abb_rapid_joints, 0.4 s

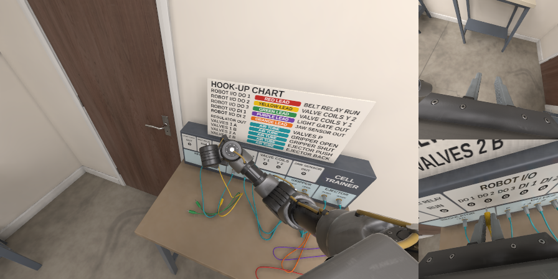R joints 36 17 -27 90 -58 -101 118, 636 -287 1034, 50 -46 -73, -67 -74 0, 12. L joints -55 15 71 129 -55 -36 82, 119 644 1042, 47 50 -73, 73 -68 0, 30. Torso joints 921. Base. Head -21 40. Camera 129 -31 1627, 71 -28 -64, -36 -93 0
T_ROB_R: MoveAbsJ [36.2,16.7,-26.7,89.5,-57.9,-100.7,117.6], vmax, fine, tool0;
T_ROB_R: g_MoveTo 11.8;
T_ROB_L: MoveAbsJ [-55.4,15.0,70.7,129.3,-54.8,-36.0,81.7], vmax, fine, tool0;
T_ROB_L: g_MoveTo 29.8;
Set_torso [921.3];
Set_base [0.0,0.0,0.0];
Set_head [-21.3,40.0];

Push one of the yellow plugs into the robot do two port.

T_ROB_R: MoveAbsJ [36.1,17.0,-26.8,89.5,-57.9,-99.9,117.5], vmax, fine, tool0;
T_ROB_R: g_MoveTo 0.2;
Set_base [0.1,0.0,0.0];
